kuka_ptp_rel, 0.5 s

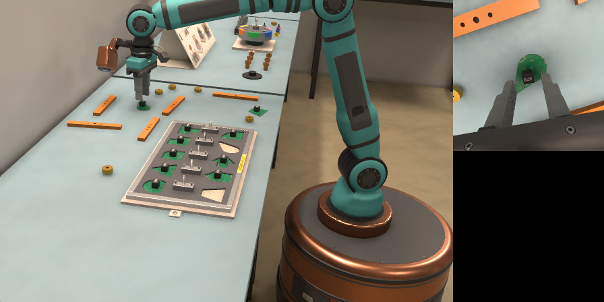R joints -9 15 89 0 76 25, 791 121 43, 0 0 -100, 27 96 0, 34. Camera 462 1683 647, 4 -90 -44, -100 -7 6

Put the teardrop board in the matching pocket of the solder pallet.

PTP_REL {A1 0.00, A2 0.38, A3 1.42, A4 -0.03, A5 -1.74, A6 0.50}
